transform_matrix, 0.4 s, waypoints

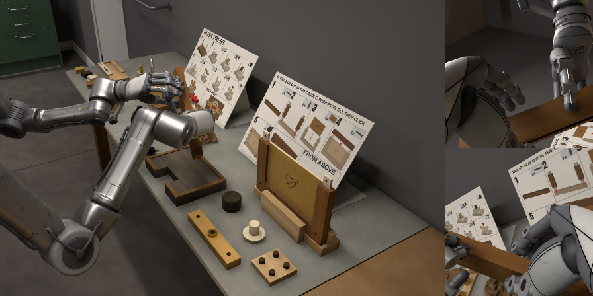R 673 -56 223, 8 90 -42, 99 -12 -8, 15, tips 16 34 134, 26 65 135, 7 65 135, -11 65 131. L 661 4 268, 87 -40 -30, 2 64 -77, 54, tips 13 -16 134, 25 -86 135, 6 -86 135, -11 -87 131. Base. Camera 212 -1024 791, 43 73 -53, 86 -51 0
right matrix: 0.121 0.990 0.077 0.673 0.414 -0.121 0.902 -0.056 0.902 -0.078 -0.424 0.223; gripper: 0.015; thumb: 0.016 0.034 0.134; index: 0.026 0.065 0.135; middle: 0.007 0.065 0.135; ring: -0.011 0.065 0.131
left matrix: -0.499 0.022 0.867 0.661 -0.661 0.638 -0.396 0.004 -0.561 -0.770 -0.304 0.268; gripper: 0.054; thumb: 0.013 -0.016 0.134; index: 0.025 -0.086 0.135; middle: 0.006 -0.086 0.135; ring: -0.011 -0.087 0.131
base: 0.000 0.000 0.000

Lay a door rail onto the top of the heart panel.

right matrix: 0.121 0.990 0.077 0.673 0.414 -0.121 0.902 -0.055 0.902 -0.077 -0.424 0.224; gripper: 0.001; thumb: 0.019 0.071 0.117; index: 0.022 0.042 0.125; middle: 0.006 0.053 0.130; ring: -0.011 0.060 0.129
left matrix: -0.499 0.022 0.866 0.612 -0.661 0.637 -0.397 0.027 -0.560 -0.771 -0.303 0.286; index: 0.025 -0.085 0.135
